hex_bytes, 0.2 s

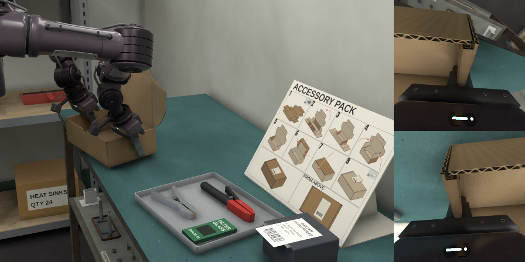R -167 626 1501, 33 91 26, -62 0 78, 9. L -329 626 1705, 33 91 26, -62 0 78, 9. Base. Camera 660, 0 35 94, 100 -1 0

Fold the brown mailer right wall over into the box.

75968685E8187FB84BFFF70B687883829806846FFF800800800
